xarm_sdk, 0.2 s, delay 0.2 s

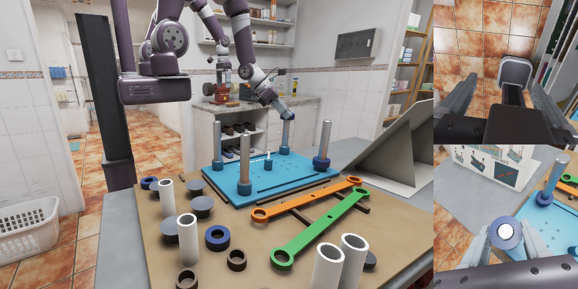R 463 -300 1046, 50 -47 -73, -69 -73 0, 50. L 438 181 1137, 0 0 -100, 0 -100 0, 94. Base. Camera -108 -884 1192, 40 86 -32, 90 -43 -2
right.set_servo_cartesian([462.7, -300.0, 1045.5, 180.0, -43.4, -43.3])
right.set_gripper_position(450)
left.set_servo_cartesian([438.2, 180.6, 1136.7, 180.0, 0.1, 0.0])
left.set_gripper_position(850)
base.move(0.0, 0.0, 0.0)

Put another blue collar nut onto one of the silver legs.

right.set_servo_cartesian([464.2, -299.7, 988.9, 179.9, -43.4, -43.2])
right.set_gripper_position(359)
left.set_servo_cartesian([438.4, 180.6, 1136.6, 180.0, 0.1, 0.0])
